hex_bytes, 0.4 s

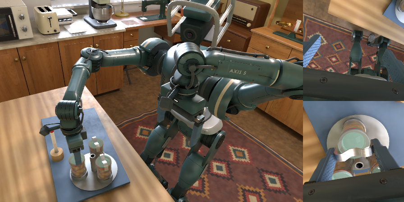R -228 686 589, 1 100 0, -45 0 89, 63. L 100 433 480, 0 100 0, -68 0 73, 110. Base. Camera 818, 4 58 81, 100 -7 0

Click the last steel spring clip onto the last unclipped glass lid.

7FE7FC8F6800800800877800800800800800800000800800800
